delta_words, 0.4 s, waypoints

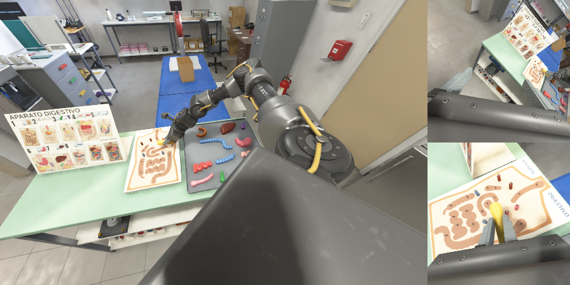R -255 567 514, -67 75 1, 2 0 100, 18. L -526 275 -201, -36 63 69, 71 -29 64, 110. Base. Head -50 49. Camera 1489, 0 75 66, 100 0 0

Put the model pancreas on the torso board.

R left 30 near 6 tipnear 1 ccw 18 close 18 L right 0 B500500500
